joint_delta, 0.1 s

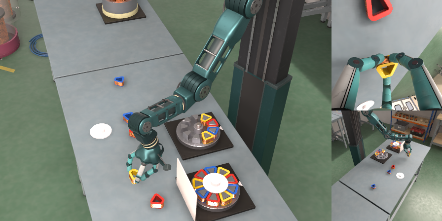R joints -1 35 59 14 -108 30, 593 17 70, 36 -9 -93, 82 -45 36, 36, tips 0 -15 153, 13 7 153, -43 25 154. Torso joints 812. Base. Camera 1229 840 1296, -51 -55 -66, -74 68 0

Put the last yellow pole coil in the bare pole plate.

R505436645538466652485t500502499i496498499m517490497 B500500500
